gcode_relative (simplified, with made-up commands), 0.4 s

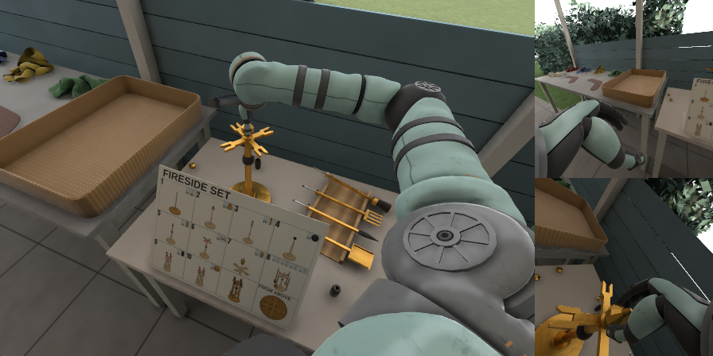R 544 -371 309, 0 -1 -100, 80 -60 0, 31, tips 12 17 105, 20 60 105, 6 60 105. L 459 359 321, -11 -64 -76, -99 17 0, 46, tips 13 -10 105, 18 -68 105, 3 -69 105. Base. Head -39 44. Camera 96 -51 703, 51 -46 -73, -63 -78 5

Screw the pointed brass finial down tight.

T1 G91 G1 X0.5 Y-0.4 Z-0.5 A0.2 B0.3 C22.7 S43.4
T1 M100 (thumb) 1.1 -8.4 0.2
T1 M100 (index) 0.0 7.1 -0.1
T1 M100 (middle) 0.1 6.7 0.1
T2 G91 G1 X0.0 Y0.0 Z0.0 A0.0 B0.0 C0.0 S46.8
